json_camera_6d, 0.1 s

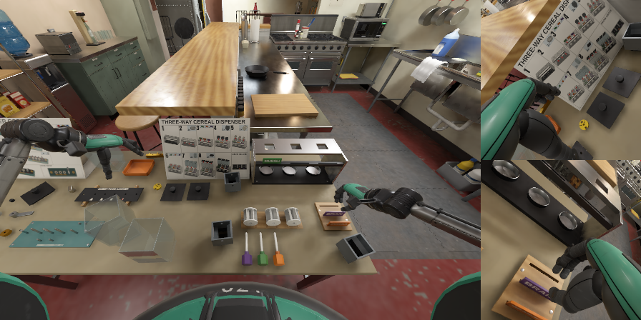R 389 170 616, -1 70 71, -2 -71 70, 20, tips 15 29 124, 24 64 125, 7 64 125, -10 40 66, -22 39 59. L -386 12 537, -1 69 72, -43 65 -63, 96, tips 15 12 123, 21 -106 124, 4 -106 125, -13 -107 122, -28 -104 102. Base. Head 0 45. Camera 1457, 0 -70 -71
{"right": {"position": [0.389, 0.170, 0.616], "rotation": [-1.000, 0.007, -0.018, -0.017, -0.714, 0.700], "gripper": 0.020, "thumb": [0.015, 0.029, 0.124], "index": [0.024, 0.064, 0.125], "middle": [0.007, 0.064, 0.125], "ring": [-0.010, 0.040, 0.066], "little": [-0.022, 0.039, 0.059]}, "left": {"position": [-0.386, 0.012, 0.537], "rotation": [0.901, 0.316, -0.296, -0.434, 0.647, -0.627], "gripper": 0.096, "thumb": [0.015, 0.012, 0.123], "index": [0.021, -0.106, 0.124], "middle": [0.004, -0.106, 0.125], "ring": [-0.013, -0.107, 0.122], "little": [-0.028, -0.104, 0.102]}, "base": [0.000, 0.000, 0.000], "head": [-0.001, 0.784]}

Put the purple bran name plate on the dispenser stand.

{"right": {"position": [0.398, 0.188, 0.625], "rotation": [-1.000, 0.007, -0.015, -0.015, -0.712, 0.702], "gripper": 0.020, "thumb": [0.015, 0.029, 0.124], "index": [0.024, 0.064, 0.125], "middle": [0.007, 0.064, 0.125], "ring": [-0.010, 0.040, 0.066], "little": [-0.021, 0.039, 0.059]}, "left": {"position": [-0.386, 0.012, 0.537], "rotation": [0.901, 0.317, -0.296, -0.434, 0.647, -0.627], "gripper": 0.096, "thumb": [0.015, 0.012, 0.123], "index": [0.021, -0.106, 0.124], "middle": [0.004, -0.106, 0.125], "ring": [-0.013, -0.107, 0.122], "little": [-0.028, -0.104, 0.102]}, "base": [0.000, 0.000, 0.000], "head": [-0.002, 0.783]}
